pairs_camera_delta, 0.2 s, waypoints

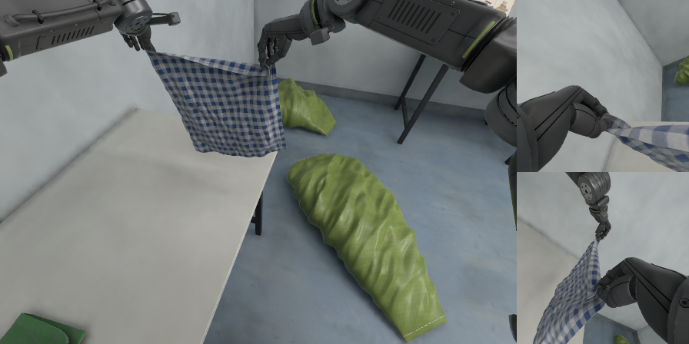R 22 -240 519, -27 51 82, -82 -57 9, 0, tips 13 43 101, 18 49 106, 3 48 107, -11 40 102, -24 42 92. L -275 -310 579, -15 35 92, 37 89 -27, 0, tips 14 -37 102, 17 -48 106, 4 -45 103, -11 -42 103, -23 -43 92. Base. Head 0 49. Camera 1460, 0 -66 -75

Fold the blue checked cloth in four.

R: position x=-2 y=+0 z=+2 thumb thumb_x=+2 thumb_y=+5 thumb_z=-2 index index_x=-1 index_y=-11 index_z=-4 middle middle_x=+0 middle_y=-6 middle_z=-3 ring ring_x=+0 ring_y=+1 ring_z=+0 little little_x=+0 little_y=+0 little_z=+0 | L: position x=-2 y=+0 z=+3 thumb thumb_x=-1 thumb_y=-8 thumb_z=-3 index index_x=+0 index_y=+9 index_z=-3 middle middle_x=+0 middle_y=-1 middle_z=+1 little little_x=+0 little_y=+0 little_z=+0 | base forward=+0 left=+0 turn_left=+0.0
